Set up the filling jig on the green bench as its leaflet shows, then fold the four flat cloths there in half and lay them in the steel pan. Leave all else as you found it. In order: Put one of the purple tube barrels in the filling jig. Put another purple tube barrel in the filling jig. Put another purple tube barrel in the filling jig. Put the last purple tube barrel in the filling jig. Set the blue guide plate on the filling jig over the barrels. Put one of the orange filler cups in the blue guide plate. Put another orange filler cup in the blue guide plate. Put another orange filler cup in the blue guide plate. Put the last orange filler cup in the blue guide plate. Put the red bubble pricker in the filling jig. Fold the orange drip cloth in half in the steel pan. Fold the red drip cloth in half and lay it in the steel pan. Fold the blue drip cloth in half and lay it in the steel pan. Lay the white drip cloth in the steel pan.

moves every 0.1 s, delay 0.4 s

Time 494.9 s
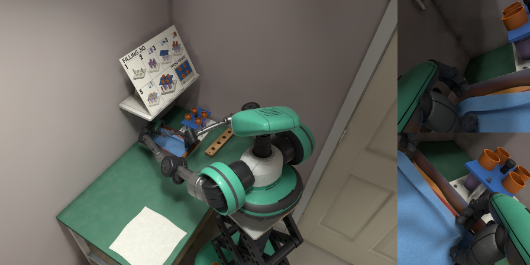C545 R485812543486598512513490599033t515523624i524571625m506571626r490540566l479539559e569749532 L446809565519589542486545412033t515477624i524429625m506428625r490460566l479461559e474761455

Rt500504500m500494500 Lt500495500i500505500m500505500
Rt500504500i500495500m500494500 Lt500496500i500505500m500505500
Rt500504500i500495500m500494500 Lt500495500i500505500m500505500
Rt500505500i500495500m500494499 Lt500495500i500505500m500505500
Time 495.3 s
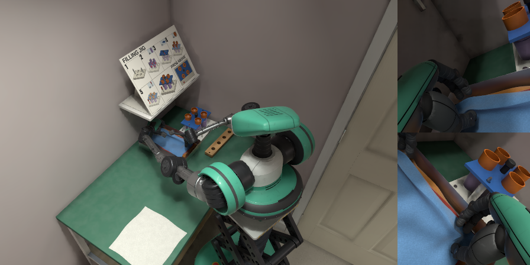C545 R485812543486598512513490599023t515527624i524567625m506564626r490540566l479539559e569749532 L446809565519589542486545412023t515473625i524435625m506434625r490460566l479461559e474761455

Rt500505500i500495500m500494499 Lt500495500i500505500m500505500
Rt500505500i500495500m500494500 Lt500495500i500505500m500505500
Rt500505500i500495500m500495500 Lt499495500i500505500m500505500
Rt500505500i500495500m500495500 Lt499495500i500506500m500505500
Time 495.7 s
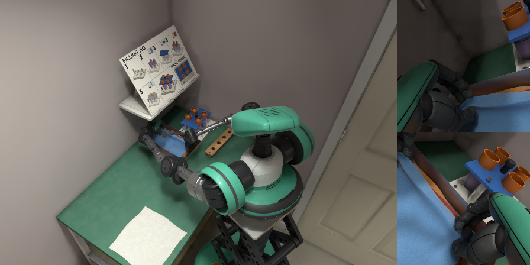C545 R485812543486598512513490599011t515532625i524561625m506556626r490540566l479539559e569749532 L446809565519589542486545412011t515467625i524441625m506440625r490460566l479461559e474761455

Rt500505500i500495500 Lt500495500i500506499m500505500
Rt499506500i500494500 Lt500494500i499506499m500505500
Rt499507499i500494499 Lt500494500m500505500
Rt499507499 Lt500495499i499502500m500502499
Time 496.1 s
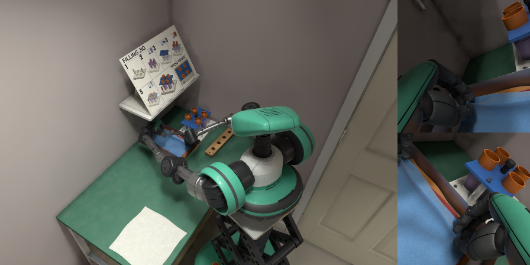C545 R485812543486598512513490599000t515538625i524555626m507549626r490540566l479539559e569749532 L446809565519589542486545412000t515461625i524447626m506446625r490460566l479461559e474761455

Rt500506498i499497499m499496498 Lt501488496i498506498m499507497r500500498l500500499
Rt501511496i498496498m499494497r500500498l500501499 Lt502482494i498508497m499509496r500500497l501500497
Rt501516494i497493497m499491495r500500497l501500497 Lt502481493i497510496m499510495
Rt501518493i497492497m499491495r500500497l501500497 Lr500500497
